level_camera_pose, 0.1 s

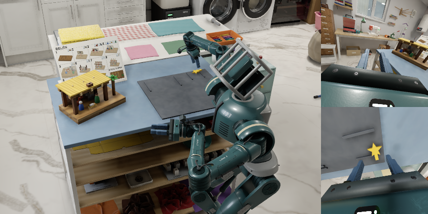R 243 1144 2260, 27 96 10, -37 1 93, 65. L -28 1042 1389, -100 0 7, 7 1 100, 30. Base. Camera 1225, 0 55 83, 100 0 0
R561786815527596510463501593065 L493761597400500507507501600030 B500500500

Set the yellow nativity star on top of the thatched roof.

R560789816528596510464501593065
